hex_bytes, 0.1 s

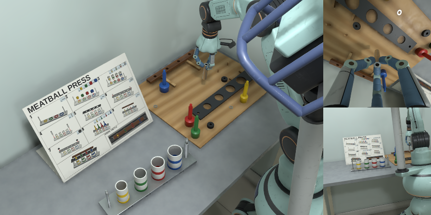R 176 978 1165, 0 100 0, -67 0 -74, 12, tips 0 -13 145, 12 6 146, -13 7 145. Base. Camera 1128, 0 73 69, 100 0 0

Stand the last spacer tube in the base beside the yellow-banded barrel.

8439217E3801800859FFF800800800800800800800800800800800800
